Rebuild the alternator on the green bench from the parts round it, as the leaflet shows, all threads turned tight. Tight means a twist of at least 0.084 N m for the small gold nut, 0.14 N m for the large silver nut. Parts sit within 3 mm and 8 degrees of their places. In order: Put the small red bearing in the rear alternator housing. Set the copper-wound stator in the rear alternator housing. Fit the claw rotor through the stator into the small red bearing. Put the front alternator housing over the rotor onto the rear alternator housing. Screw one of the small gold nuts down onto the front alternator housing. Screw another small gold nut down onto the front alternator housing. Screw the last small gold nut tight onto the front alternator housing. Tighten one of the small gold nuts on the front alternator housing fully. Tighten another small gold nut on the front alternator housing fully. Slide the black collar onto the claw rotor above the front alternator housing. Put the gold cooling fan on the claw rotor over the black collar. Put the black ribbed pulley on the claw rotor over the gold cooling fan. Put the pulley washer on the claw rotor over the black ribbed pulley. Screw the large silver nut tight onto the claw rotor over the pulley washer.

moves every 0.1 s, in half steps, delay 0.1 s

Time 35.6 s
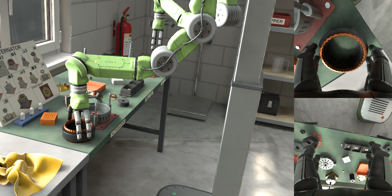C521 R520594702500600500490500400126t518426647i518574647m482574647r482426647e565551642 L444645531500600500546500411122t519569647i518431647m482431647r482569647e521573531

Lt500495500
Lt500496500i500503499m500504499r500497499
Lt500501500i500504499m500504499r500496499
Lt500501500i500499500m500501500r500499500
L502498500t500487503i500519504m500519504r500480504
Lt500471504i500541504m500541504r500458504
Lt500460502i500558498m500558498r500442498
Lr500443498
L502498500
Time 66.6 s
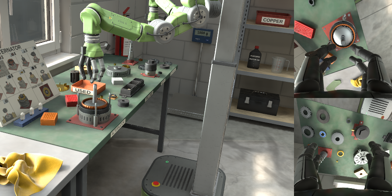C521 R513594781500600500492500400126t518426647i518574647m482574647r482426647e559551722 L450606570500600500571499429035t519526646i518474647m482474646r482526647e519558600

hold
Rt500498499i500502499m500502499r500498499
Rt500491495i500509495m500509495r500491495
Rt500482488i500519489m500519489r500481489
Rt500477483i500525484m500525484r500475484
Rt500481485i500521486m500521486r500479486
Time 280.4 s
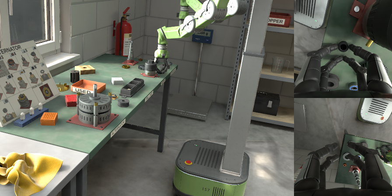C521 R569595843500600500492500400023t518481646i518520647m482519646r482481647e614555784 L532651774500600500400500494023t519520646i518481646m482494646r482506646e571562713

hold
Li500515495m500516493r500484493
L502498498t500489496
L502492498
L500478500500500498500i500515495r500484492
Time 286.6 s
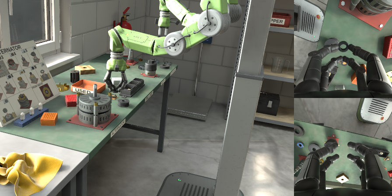C521 R529594733500600500493500400023t518481646i518520647m482519646r482481647e574555676 L471632616500600500400500491022t519520646i518482646m482494646r482505646e537564577

hold
L498492490
L493482477
L486468460
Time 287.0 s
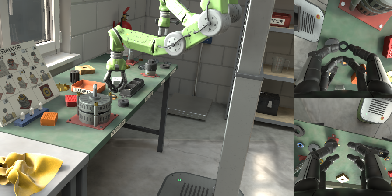C521 R529595733500600500493500400023t518481646i518520647m482519646r482481647e574555676 L471631615500600500400500491022t519520646i518482646m482494646r482505646e537564576

L479456445
L474446430
L470438420
L471436416
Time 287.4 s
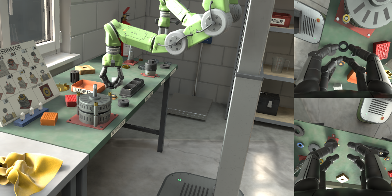C521 R529595733500600500493500400023t518481646i518520647m482519646r482481647e574555676 L465621602500600500400500491022t519520646i518482646m482494646r482505646e536561572

L469438418
L473448426
L477460435
L482474453
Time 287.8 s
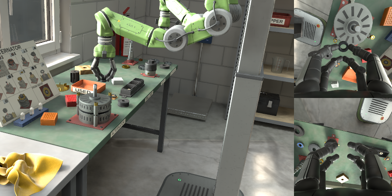C521 R529595733500600500493500400023t518481646i518520647m482519646r482481647e574555676 L459608586500600500400500491022t519520646i518482646m482494646r482505646e533557569

L490484469
L497494486
L501498496
hold
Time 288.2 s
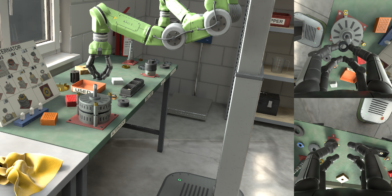C521 R529594733500600500493500400023t518481646i518520647m482519646r482481647e575555676 L456606580500600500400500491022t519520646i518482646m482494646r482505646e531556568

hold
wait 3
L502500500
hold
hold
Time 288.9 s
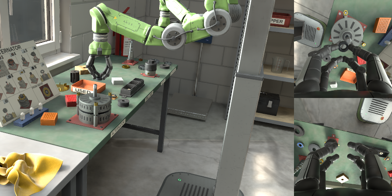C521 R529595733500600500493500400023t518481646i518520647m482519646r482481647e574555676 L456606580500600500400500491022t519520646i518482646m482494646r482505646e532556568

hold
L497500496
L493502493
L488506490502500502500
L485510489
L490512490
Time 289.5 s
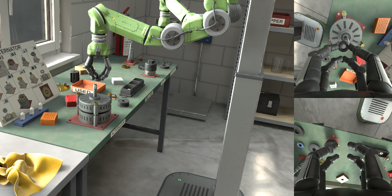C521 R529595733500600500493500400023t518481646i518520647m482519646r482481647e574555676 L454607579500600501400500491022t519520646i518482646m482494646r482505646e529557568

L493514493
L497516496
L502520498
L502526500
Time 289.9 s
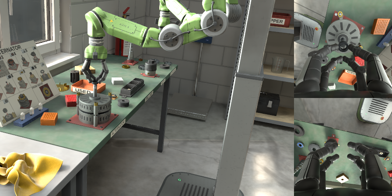C521 R529595733500600500493500400023t518481646i518520647m482519646r482481647e575555676 L453611578500600501400500491022t519520646i518482646m482494646r482505646e529558568

L502532500
L500534500
L502538498
L502534500
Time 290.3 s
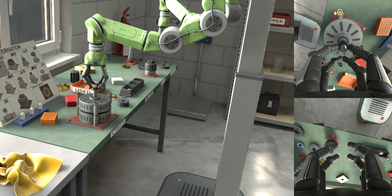C521 R529594733500600500493500400023t518481646i518520647m482519646r482481647e574555676 L452618578500600501400500491022t519519646i518481646m482494646r482505646e529561567

L502524500
L502514500
L502508500
hold
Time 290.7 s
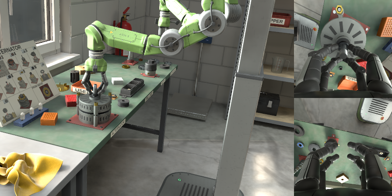C521 R529595733500600500493500400023t518481646i518520647m482519646r482481647e575555676 L453624578500600501400500491022t519519646i518481646m482494646r482505646e529562568

hold
hold
Lt500495498i500508497m500508496r500492496
Lt500499500i500501500m500501500r500499500
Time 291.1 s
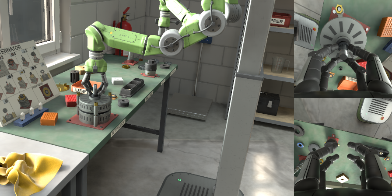C521 R529594733500600500493500400023t518481646i518520647m482519646r482481647e575555676 L453624578500600501400500491022t519519646i518481646m482494646r482505646e530562568

Lt500501500i500499500m500499500r500501500
Lt500502500i500499500m500498500r500502500
Lt500502500i500498500
Lt500503500i500498500m500498500r500502500
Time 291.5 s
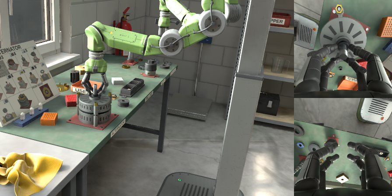C521 R529595733500600500493500400023t518481646i518520647m482519646r482481647e575555676 L453624578500600501400500491027t519522646i518479646m482492647r482507647e530562568

Lt500508500i500492500m500488500r500512500
Lt500508500i500492500m500482500r500519500
Lt500505500i500495500
Lt499500500i500499500
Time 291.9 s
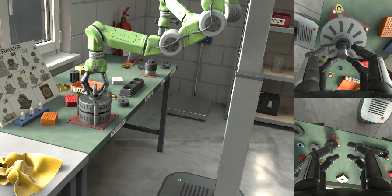C521 R529595733500600500493500400023t518481646i518520647m482519646r482481647e575555676 L453624578500600501400500491042t519530646i518472646m482478647r482522647e530562568

Lt500497500i500501500m500495500r500505500
Lm500498500
L502498498
L502496498
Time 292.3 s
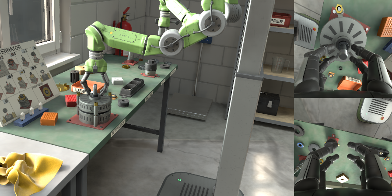C521 R529595733500600500493500400023t518481646i518520647m482519646r482481647e575555676 L453624578500600501400500491038t519527646i518473646m482473647r482527647e529562567

L502488500
L502474500
L500458500500498500500
L502444498
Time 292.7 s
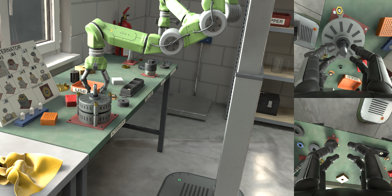C521 R529595733500600500493500400023t518481646i518520647m482519646r482481647e575555676 L452618578499600501400499491038t519527646i518473646m482473647r482527647e529561568

L502440498500490500500
L502442500500478498500
L502454500500468498500
L502470500500462500500
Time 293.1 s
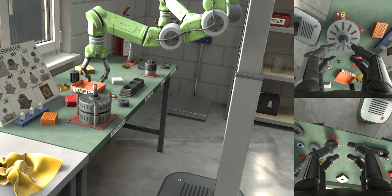C521 R529594733500600500493500400023t518481646i518520647m482519646r482481647e575555676 L453606578499600500403500476038t519527646i518473646m482473647r482527647e529555568

L500484500500464500500
L500492498500474500500
L502496498500486500500
L502498500500494500500
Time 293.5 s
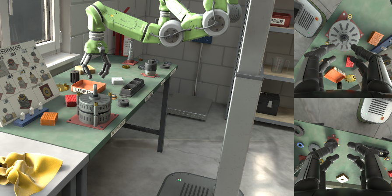C521 R529595733500600500493500400023t518481646i518520647m482519646r482481647e574555676 L452604578499600500410499457038t519527646i518473646m482473647r482527647e529553568

hold
hold
hold
B504497500
B511492500
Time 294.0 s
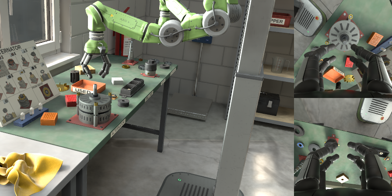C521 R529594733500600500493500400023t518481646i518520647m482519646r482481647e574555676 L452604578499600500410499456038t519527646i518473646m482473647r482527647e528553568

B519486500
B526481499
B533475499
B539471499
